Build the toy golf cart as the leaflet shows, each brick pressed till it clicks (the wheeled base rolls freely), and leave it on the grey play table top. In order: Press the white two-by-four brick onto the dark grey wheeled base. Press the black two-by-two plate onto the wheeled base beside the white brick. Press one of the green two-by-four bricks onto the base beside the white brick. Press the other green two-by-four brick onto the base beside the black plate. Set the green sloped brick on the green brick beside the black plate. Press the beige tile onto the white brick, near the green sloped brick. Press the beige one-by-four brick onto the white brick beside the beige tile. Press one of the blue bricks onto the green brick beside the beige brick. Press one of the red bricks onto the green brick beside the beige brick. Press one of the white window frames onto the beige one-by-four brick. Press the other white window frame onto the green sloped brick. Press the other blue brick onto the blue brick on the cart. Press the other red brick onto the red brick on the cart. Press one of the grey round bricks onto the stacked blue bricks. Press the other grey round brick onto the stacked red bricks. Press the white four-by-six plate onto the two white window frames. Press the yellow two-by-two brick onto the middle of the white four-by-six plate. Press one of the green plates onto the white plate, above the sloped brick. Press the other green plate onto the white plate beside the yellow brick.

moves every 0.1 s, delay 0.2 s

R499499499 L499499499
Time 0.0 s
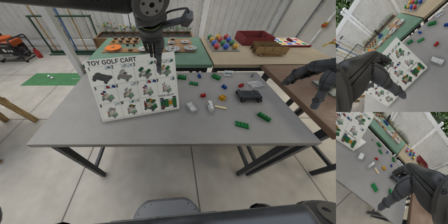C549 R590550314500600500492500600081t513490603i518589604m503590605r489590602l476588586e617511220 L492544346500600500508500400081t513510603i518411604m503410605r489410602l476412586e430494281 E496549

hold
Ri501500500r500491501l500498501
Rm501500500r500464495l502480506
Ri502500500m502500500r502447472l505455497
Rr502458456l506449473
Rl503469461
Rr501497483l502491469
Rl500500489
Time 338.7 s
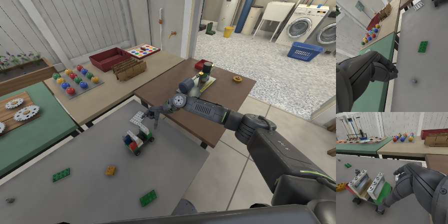C549 R476621340454571447425500566061t512490603i512589604m505537562r492534555l482533550e575584305 L343611260499600500491500400000t513465604i520457605m505458605r492465550l482467546e387547185 E496549

R501471499e500474501 L501472499e500474501
R501476499e499477500 L501477499e499477501
R501477499e499477500 L501477499e499477501
R501480499e498478499 L501479499e499478501
R501486499e498483499 L501485499e499482502
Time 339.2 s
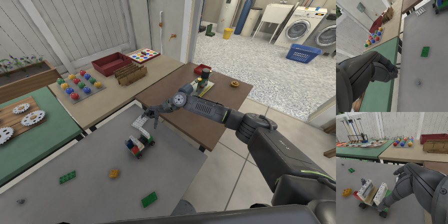C549 R476620340454571447424500566061t512490603i512589604m505537562r492534555l482533550e575584305 L343610260499600500491500400000t513465604i520457605m505458605r492465550l482467546e387547185 E496549

hold
hold
hold
hold
hold
B500500502
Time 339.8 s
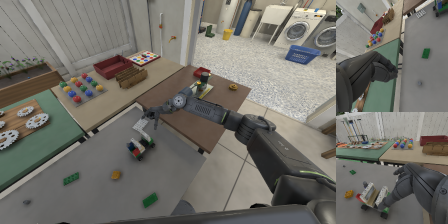C549 R476621340454571447424500566061t512490603i512589604m505537562r492534555l482533550e574584305 L343612260499600500490500400000t513465604i520457605m505458605r492465550l482467546e387547185 E496549

B503501513
B507504531
B511506548
B513508559
B514508562
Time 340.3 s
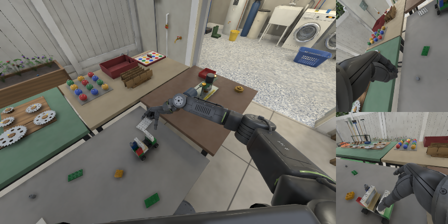C549 R476621340454571447424500566061t512490603i512589604m505537562r492534555l482533550e573584305 L343611261499600500491500400000t513465604i520457605m505458605r492465550l482467546e386547186 E496549

B513508557
B510506545
B506503529
hold
hold
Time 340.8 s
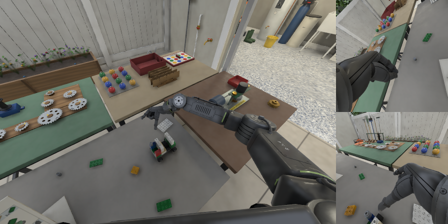C550 R477621340454571447424501566061t512490603i512589604m505537562r492534555l482533550e576584304 L344612260499600500490500400000t513465604i520457605m505458605r492465550l482467546e388547185 E496549

hold
hold
hold
L500482499500506500500t500497499i500501500m500501500r499500501
L502464500500512500500t500504500i500495501m500495501l500500501
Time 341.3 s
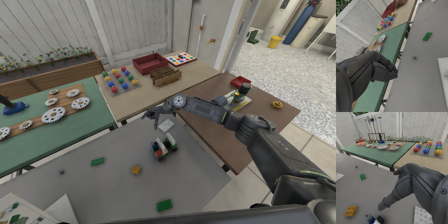C549 R476621340454571447424500566061t512490603i512589604m505537562r492534555l482533550e575584305 L343612260499600500490500400000t513465604i520457605m505458605r492465550l482467546e387547185 E496549

L505450502500518500500t500512500i501488501m500487500r500502503l500500503
L508449507500521500500t500516500i500486500m500486500
L511455515500523500500i500487499m500487499r500501503l500501502
L516463524500523500500i500493499m500493500l500500501e487491522
L522473534500523500500i500497500l500500501e484484530
